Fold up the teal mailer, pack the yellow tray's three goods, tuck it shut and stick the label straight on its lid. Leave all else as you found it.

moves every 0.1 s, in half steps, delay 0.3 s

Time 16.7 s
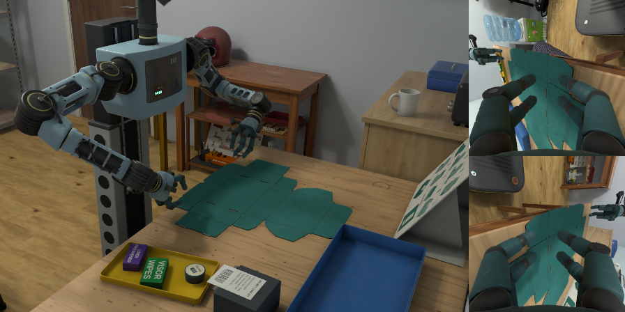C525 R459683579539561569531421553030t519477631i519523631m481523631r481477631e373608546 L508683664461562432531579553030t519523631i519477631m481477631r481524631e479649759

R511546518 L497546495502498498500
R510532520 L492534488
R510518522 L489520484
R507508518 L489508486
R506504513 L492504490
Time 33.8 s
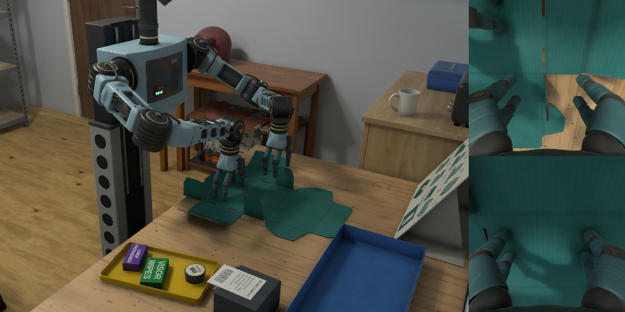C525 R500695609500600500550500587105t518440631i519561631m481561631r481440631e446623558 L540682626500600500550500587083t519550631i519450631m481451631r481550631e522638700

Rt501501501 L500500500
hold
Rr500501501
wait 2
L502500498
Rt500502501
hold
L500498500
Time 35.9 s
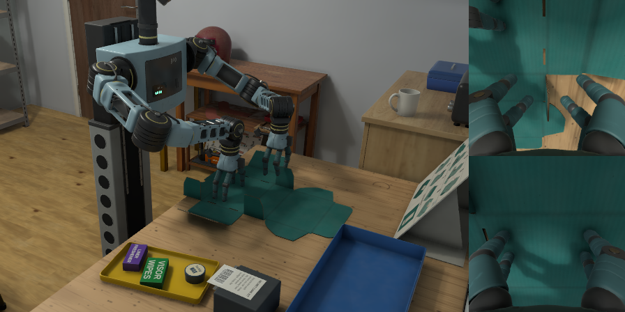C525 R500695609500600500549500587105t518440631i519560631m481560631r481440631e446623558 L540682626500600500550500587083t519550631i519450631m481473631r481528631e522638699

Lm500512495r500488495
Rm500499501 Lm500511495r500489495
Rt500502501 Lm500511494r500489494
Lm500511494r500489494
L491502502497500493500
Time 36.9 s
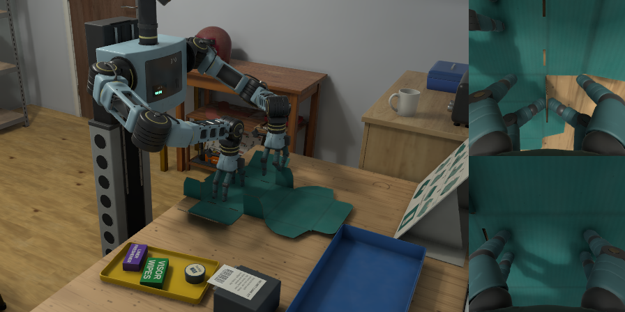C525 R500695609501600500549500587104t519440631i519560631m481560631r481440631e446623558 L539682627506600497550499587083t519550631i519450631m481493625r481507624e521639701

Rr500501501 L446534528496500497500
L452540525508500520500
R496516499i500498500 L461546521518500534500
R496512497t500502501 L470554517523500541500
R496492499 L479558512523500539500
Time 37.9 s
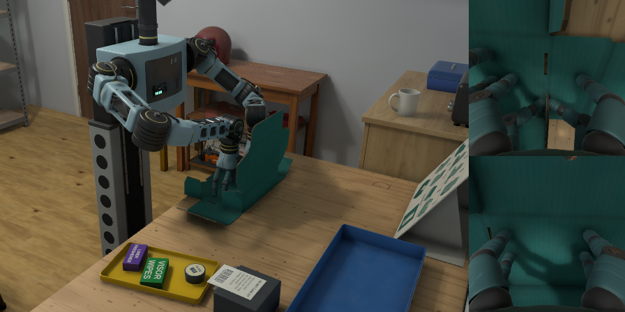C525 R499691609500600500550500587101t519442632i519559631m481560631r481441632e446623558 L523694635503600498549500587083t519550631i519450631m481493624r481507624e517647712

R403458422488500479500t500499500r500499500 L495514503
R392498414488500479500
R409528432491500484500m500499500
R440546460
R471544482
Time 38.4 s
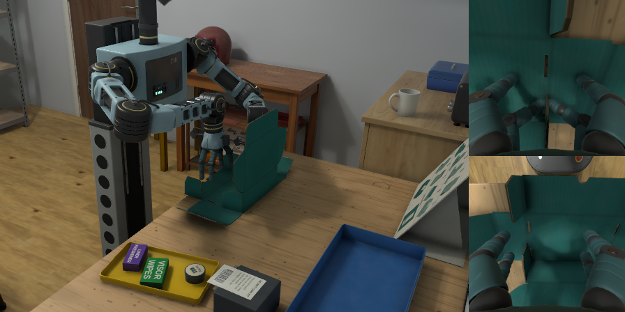C525 R487674601510599494550500587103t519440631i519560632m481561631r481440631e435613548 L523694635502600499550500587084t518550631i519450631m481494624r481507624e517647711

R491528496
hold
hold
hold
hold
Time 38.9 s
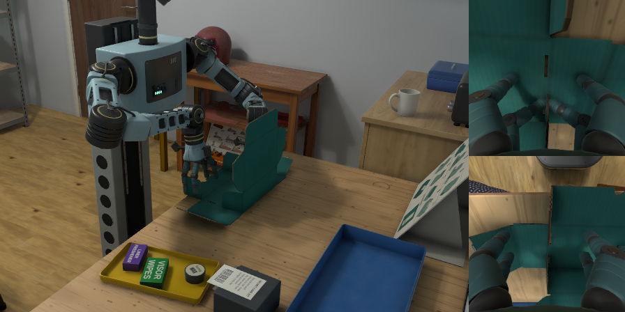C525 R477681594515598491550500587104t519440631i519560632m481560631r481440631e419614542 L523694635501600499550500587084t518550631i519450631m481494624r481507624e517647711

hold
R500500500
R502500500
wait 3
R498500508500504500500
R498500512500508500500
R498500512
hold
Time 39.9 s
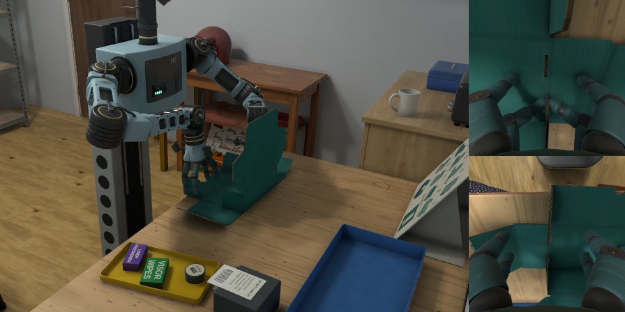C525 R478681594515598491550500587104t519440631i519560632m481560631r481440631e419615542 L523694635502600499550500587084t518550631i519450631m481494624r481507624e517647711

hold
hold
Rt500508500i500497500
R500500502t500518502i500488503
Rt500524502i500486503
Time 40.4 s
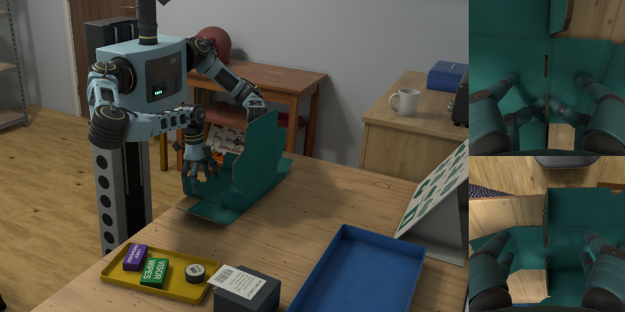C525 R477681595515598491553500585104t519440631i519560632m481560631r481440631e421615543 L523694635502600499550500587084t518550631i519450631m481494624r481507624e517647711

Rt500524500i500486502
Rt500521499i500486501
Rt500518499i500486501
Rt500516499i500486500
Rt500515498i500487499
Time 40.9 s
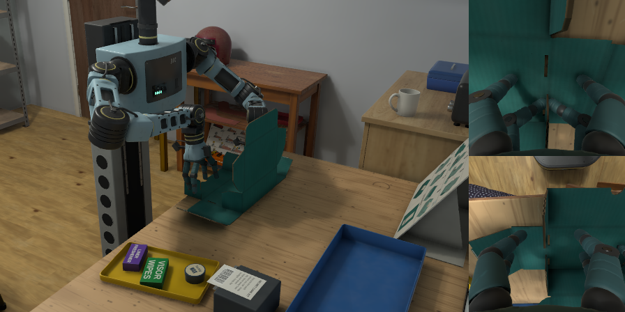C525 R477681596515598491553500585062t519467633i519546634m481560631r481440631e421615543 L523694635502600499550500587084t518550631i519450631m481494624r481507624e517647711

Rt500515497i500487499
Rt500512497i500487498
Ri500487498
Ri500487497
Ri500487496
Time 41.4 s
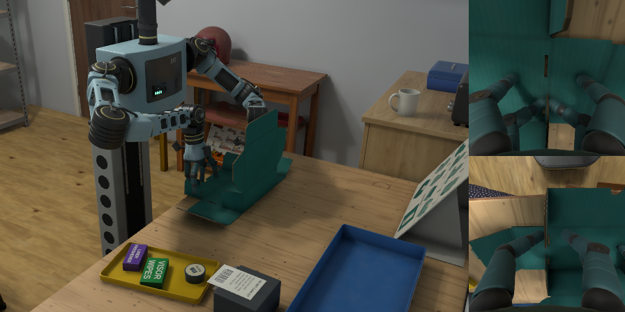C525 R477681596515598491553500585018t519492630i519526634m481560631r481440631e421615543 L523694635502600499550500587084t518550631i519450631m481494624r481507624e517647711

Ri500488496
R504504499504500509500i500488495
R515510495512500523500t500502499i500488495
R527516489521500537500t500504499i500488495
R538518481529500548500t500506498i500488495
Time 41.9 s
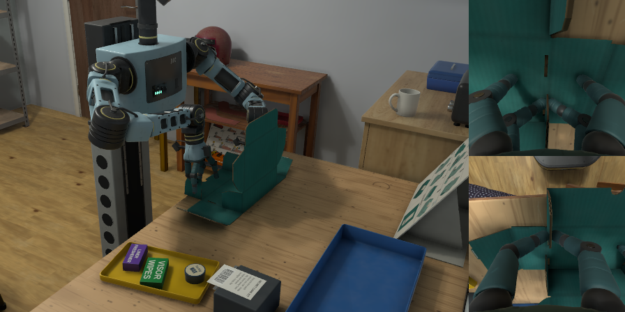C525 R477681595515598491553500585000t519496629i519512631m481560631r481440631e421615543 L523694635502600499550500587084t518550631i519450631m481494624r481507624e517647711

R545520476531502549500t500507497i500488495
R550522471527502542500t499508497
R550526471 Li500501500
R548532471503500505500e532506516
R544540472492500486500 Li500502500
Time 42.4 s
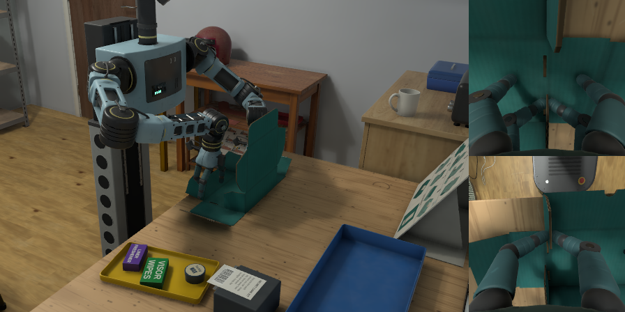C525 R483683593487599508553500585000t519497629i519510630m481560631r481440631e427616545 L523694635502600499549500587084t519550631i519449631m481494624r481507624e517647711

R538546473484500475500
R529550477481500470500 L500512500501502504500
R524554480481502470500t501495503 L504508501501504504500
R518552483484502475500t502490506 L507502497501506504500
Rt502488507 L511498496502508502500
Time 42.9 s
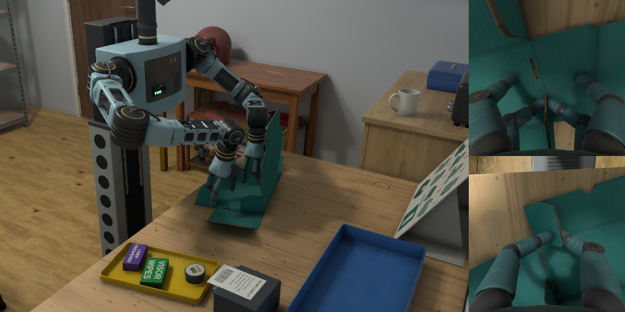C525 R492687588487599508552500585004t518501626i519521633m481560631r481440631e433617548 L523694635502600499549500587083t519549631i519450630m481494624r481507624e517647711

Rt502490507 L509496496
hold
Rt501497504
L500500500
hold
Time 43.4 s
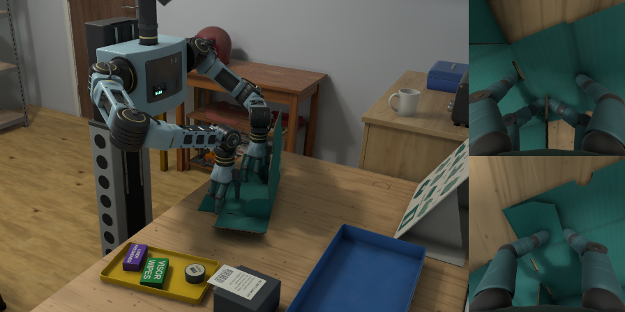C525 R495693586498600500552501585017t519496627i519529636m481560631r481440631e433619548 L524694635501600500552500585082t519549631i519451631m481493624r481507624e517646710

hold
hold
R495514503501508496500 L505502495
R495514507501514496500 L514502490
R495514513501520496500 L523502484
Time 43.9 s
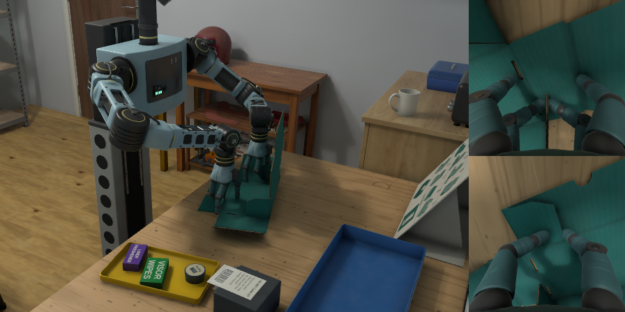C525 R495693586498600499552501585017t519496628i519529636m481560631r481440631e433619548 L525693635501600500553500585083t519550631i519451631m481493624r481507624e518646710

R494514519500524498500t498506499 L531502477500498502500
R495516524500526498500t498511497 L534504474
R497516526500528498500t497512496 L535504474500496500500
R497516528501528496500 L536502472
R499516528500528498500t499507498 L534502474
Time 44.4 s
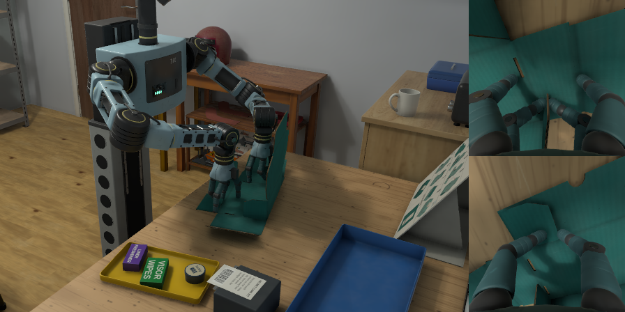C525 R495693588499600499561501579013t519493630i519522634m481560631r481440631e433619548 L528693632500600500552500585083t519550631i519451631m481493624r481507624e518645708

R499514526500526498500 L527502475500498500500
R497514524498522498500 L523502478
hold
R496512509498508500500
hold
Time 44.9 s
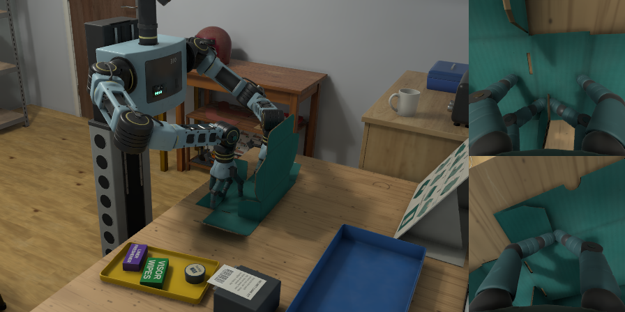C525 R495693593499600501575500566000t517505625i519516632m481560631r481440631e435621550 L535693627500600500551500586083t519550631i519451631m481493624r481507624e519644702

hold
hold
Ri500491497 L501504496
Rt500500499i500501500 L500504492
R497504504496498497500t500498500i500502500m500502500r500498500 L498504487
R497496504495496495500t500495501i500503499m500505500r500495500 L497506485
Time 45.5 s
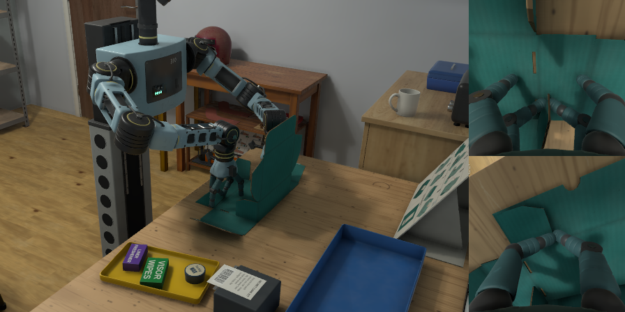C525 R495693595500600501578500563000t517505625i519516632m481560631r481440631e435622550 L536693625501600500551500586083t519550631i519451631m481493624r481508624e519643700

R499484506491492492500t501479505i500514499m500506500r500495500 L496510487
R497474504492492490500t501462506i500522498r500496500 L498514491
R495470503490490488500t501455504i500518499 L497516495500502500500
R492470500488488488500t501461499i500510499m500499500r500501500e494478491 L498518498
R488472498487486485500t501472497m500496500r500504500
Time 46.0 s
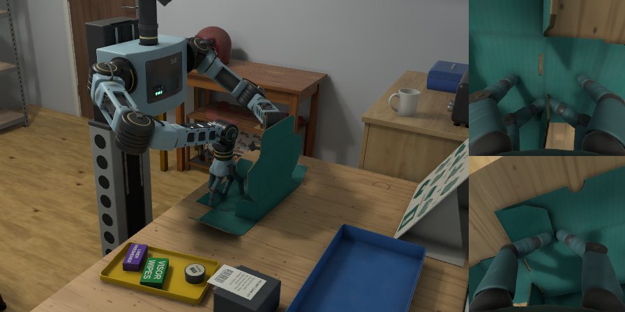C525 R495692595502600498576500565015t517494627i519525632m481565631r481435631e435621550 L536694623501600500551500586083t519550631i519451631m481493624r481507624e519643698

R485474495487484483500t501497500m500493500r500507500 L500516500502500502500
R481476492485484483500t500510502m500491500r500509500
R478478490485482483500t500514503m500490500r500510500
R476482489485482483500m500490500r500510500
R474484487485484483500i500499500m500490500r500510500
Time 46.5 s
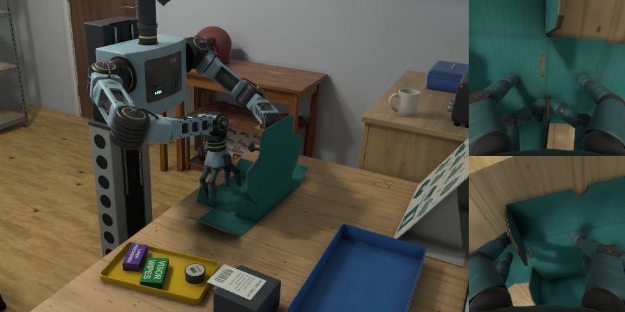C525 R493686595513599490570498572072t519450629i519539631m481561631r481439631e433617548 L535694622501600500551500586083t519550631i519451630m481494624r481507624e518643697

R474488487487484485500m500490500r500510500
R474490485487486485500m500490500r500510500
R475494483488488488500m500490500r500510500
R475496483490490490500
R475498483492490490500
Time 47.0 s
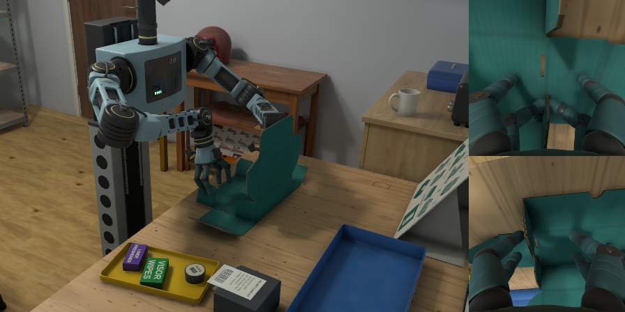C525 R488682592527595482560498580060t519462631i519538631m481546631r481454631e427615545 L535694622501600500551500586083t519551631i519451630m481494624r481507624e518643697

R475498483492490490500
R476498485493492493500
R482498488493494493500
R489498494
hold
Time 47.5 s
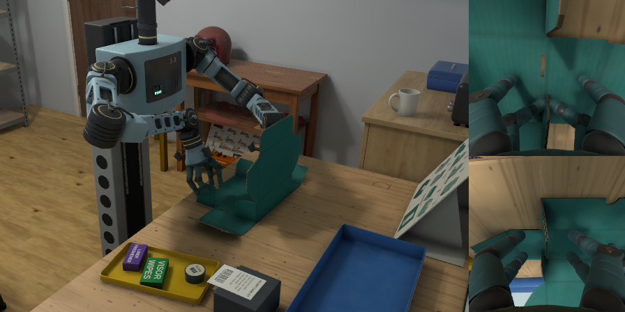C525 R483681588536591478553499585060t519462631i519538631m481538631r481462631e419614542 L535694622501600500551500586083t519551631i519451630m481494624r481508624e518643697

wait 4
R500502498
hold
hold
hold
R502508502
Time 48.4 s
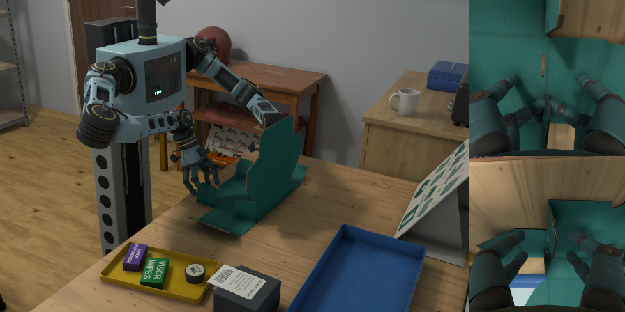C525 R481681587539589477552500586060t519462631i519538631m481538631r481462631e415614541 L535694622501600500551500586083t519551631i519451630m481494624r481507624e518643697

R501516504500504500500
R501520506
R501520506500506500500
R501514504
hold
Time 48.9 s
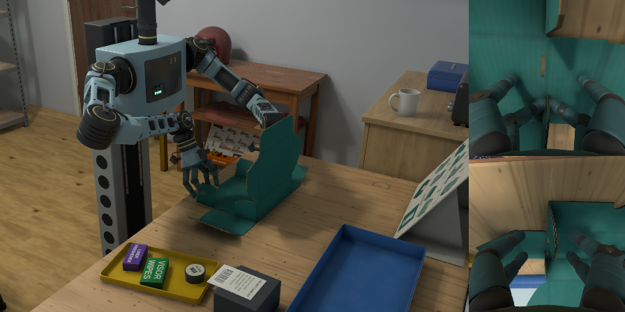C525 R481683587539589476553500585060t519462631i519538631m481538631r481462631e415615541 L535694622501600500551500586083t519551631i519451630m481494624r481507624e518643697

hold
hold
Rt500508500i500492500m500492500r500508500
Rt500514501i500492501m500491501r500508501
Rt500514501i500487499m500487499r500513499
Rt500514500i500487498m500487498r500513498
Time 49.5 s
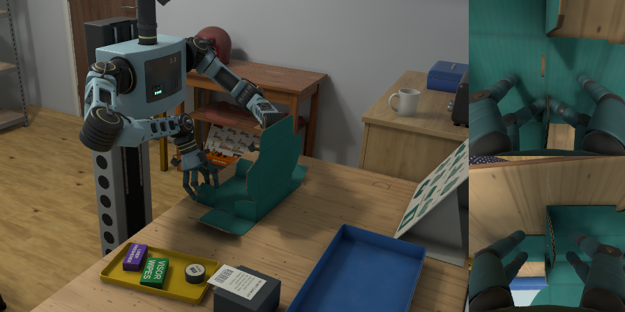C525 R481685588538589475554500584060t519462631i519538631m481538631r481462631e416617542 L535694622501600500551500586083t519551631i519451630m481494624r481507624e518643697

Rt500515499i500487498m500487498r500513498
Rt500515498i500488497m500487497r500512497
Rt500515497i500488496m500488496r500512496
Ri500488496m500488496r500512496
Ri500488495m500488495r500512495
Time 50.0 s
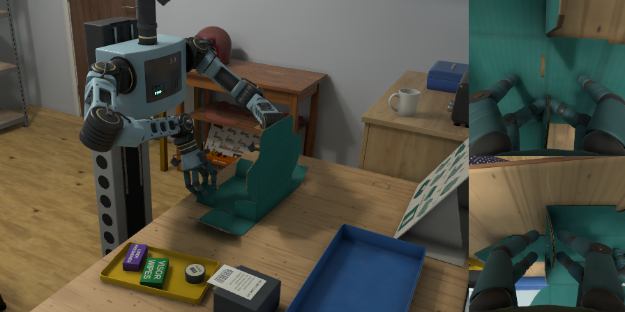C525 R481685588538589475554500584020t519485632i519521630m481520630r481479630e416617542 L535694622501600500551500586083t519551631i519451630m481494624r481507624e518643697

Rt500504499i500489495m500489495r500511495
Rt500507496i500489494m500489494r500511494
Rt500510495i500489494m500489494r500511494
Rt500513493
Rt500515492
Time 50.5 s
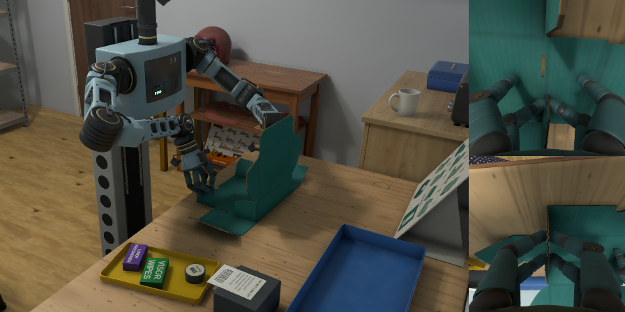C525 R481685588538589475554500584000t519494630i519509626m481509626r481494625e416617542 L535694622501600500551500586083t519551631i519451630m481494624r481507624e518643697

Rt500517491
R502500502500500502500
R504498499504500509500
R509496496511500516500e506482499
R514494492517502526500
R518492491520502532500
R520492492522502535500
R522492490523500537500
